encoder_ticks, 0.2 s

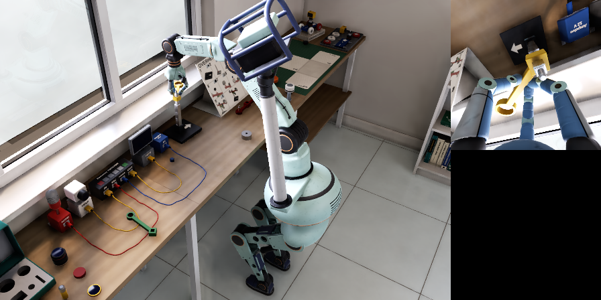R joints -1 24 65 -1 78 -34, 563 6 215, 2 -1 -100, 82 57 1, 7, tips 0 -15 144, 5 8 143, -4 8 142. Torso joints 145. Base. Camera -625 1346 1309, 44 -64 -63, -83 -56 0
2038,2321,2790,2039,2937,1666,7,0,-15,144,5,8,143,-4,8,142,145,0,0,2048

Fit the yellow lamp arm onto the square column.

2038,2322,2798,2039,2928,1666,49,0,25,111,-32,-18,93,31,-18,95,145,0,0,2048
